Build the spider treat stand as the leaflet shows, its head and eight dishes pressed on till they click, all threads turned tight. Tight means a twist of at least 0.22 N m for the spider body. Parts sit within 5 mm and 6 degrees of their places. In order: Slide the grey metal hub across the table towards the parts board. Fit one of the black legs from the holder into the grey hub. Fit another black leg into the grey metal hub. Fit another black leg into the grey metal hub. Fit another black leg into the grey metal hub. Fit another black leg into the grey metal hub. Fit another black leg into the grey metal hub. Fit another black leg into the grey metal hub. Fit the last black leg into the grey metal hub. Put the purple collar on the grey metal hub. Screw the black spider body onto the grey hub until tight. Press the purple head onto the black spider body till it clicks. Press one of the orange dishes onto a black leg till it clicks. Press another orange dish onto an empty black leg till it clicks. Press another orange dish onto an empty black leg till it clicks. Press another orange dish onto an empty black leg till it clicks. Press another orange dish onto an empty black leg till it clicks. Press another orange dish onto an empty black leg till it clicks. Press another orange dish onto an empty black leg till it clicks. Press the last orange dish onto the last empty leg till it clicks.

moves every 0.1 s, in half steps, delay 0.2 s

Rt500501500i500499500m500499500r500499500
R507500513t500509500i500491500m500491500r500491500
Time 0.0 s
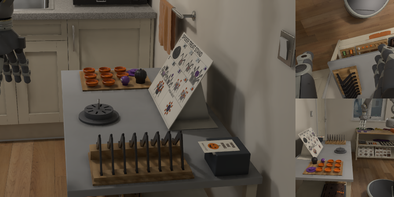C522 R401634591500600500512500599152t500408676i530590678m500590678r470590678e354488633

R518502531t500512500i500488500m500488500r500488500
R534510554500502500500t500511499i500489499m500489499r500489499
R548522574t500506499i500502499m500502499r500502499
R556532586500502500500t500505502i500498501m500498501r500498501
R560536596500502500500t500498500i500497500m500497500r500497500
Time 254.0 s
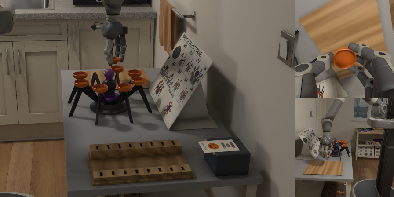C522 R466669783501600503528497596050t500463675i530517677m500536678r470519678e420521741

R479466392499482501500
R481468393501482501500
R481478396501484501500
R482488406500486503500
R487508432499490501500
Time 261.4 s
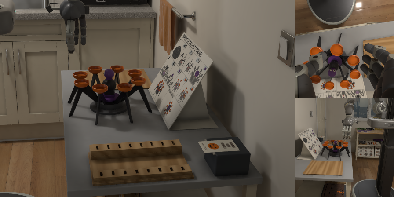C522 R431637725500600500501500600090t500443676i530556678m500555678r470556678e393479700

done
